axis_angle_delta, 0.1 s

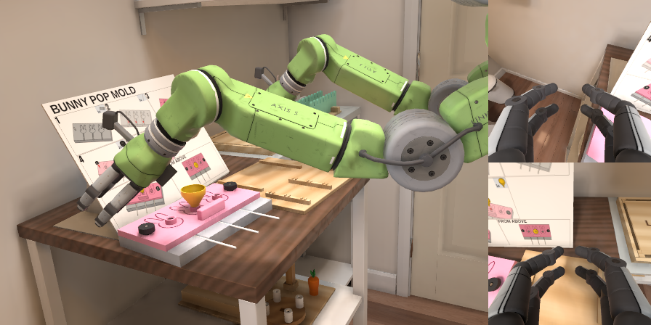R 620 -121 125, 69 8 -72, 10 -100 -2, 16, tips 18 -16 147, 18 16 146, -18 16 147, -18 -16 147. L 602 391 124, 70 26 -67, 35 -94 -1, 37, tips 19 26 146, 18 -26 147, -18 -26 146, -18 26 146. Base. Camera 29 862 396, 51 -81 -30, -86 -51 -7

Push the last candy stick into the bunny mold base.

right position: 1.0 -1.5 -0.1; rotation: -0.12 -0.99 0.00 2.8; gripper: 1.6; thumb: 0.0 0.0 0.0; index: 0.0 0.0 0.1; middle: 0.0 -0.1 0.0; ring: 0.0 0.1 0.0
left position: 0.0 0.0 0.0; gripper: 3.7; thumb: 0.0 0.0 0.0; index: 0.0 -0.1 0.0; middle: 0.0 0.0 0.0; ring: 0.0 0.0 0.0
base: 0.0 0.0 0.0
